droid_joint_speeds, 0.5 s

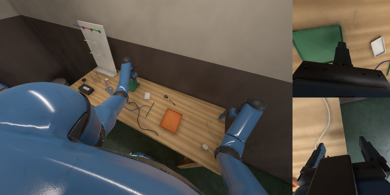R joints 13 36 78 -1 -110 -14, 628 -348 61, 7 -3 -100, 1 -100 3, 94. L joints 26 47 58 12 -103 139, 649 441 63, 11 -18 -98, -32 -94 14, 0. Torso joints 594. Base. Camera 96 35 713, 54 28 -79, 47 -88 0

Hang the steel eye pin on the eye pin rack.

[0.00, 0.00, 0.01, 0.00, 0.00, 0.00, 0.00, -0.32, 0.16, -0.32, -0.40, 0.10, 0.17, 0.98, 0.000, 0.000, 0.000, 0.000]
